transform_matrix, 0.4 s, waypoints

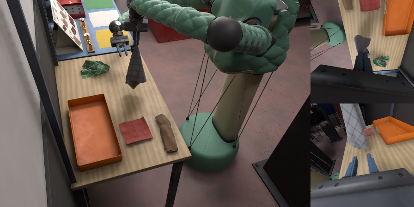R 678 -191 1007, 0 94 -35, 100 0 0, 28. L 659 43 1239, 0 0 -100, 95 -30 0, 3. Base. Camera 967 1176 2011, -25 -65 -72, -95 31 5
right matrix: -0.002 1.000 -0.004 0.678 0.354 0.005 0.935 -0.191 0.935 0.000 -0.354 1.007; gripper: 0.028
left matrix: 0.304 0.953 0.003 0.659 0.953 -0.304 0.004 0.043 0.004 0.001 -1.000 1.239; gripper: 0.003
base: 0.000 0.000 0.000

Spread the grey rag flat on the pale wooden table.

right matrix: 0.003 1.000 0.002 0.677 0.320 -0.003 0.947 -0.173 0.947 -0.002 -0.320 1.009
left matrix: 0.474 0.881 0.003 0.659 0.881 -0.474 -0.002 0.043 0.000 0.003 -1.000 1.240; gripper: 0.006
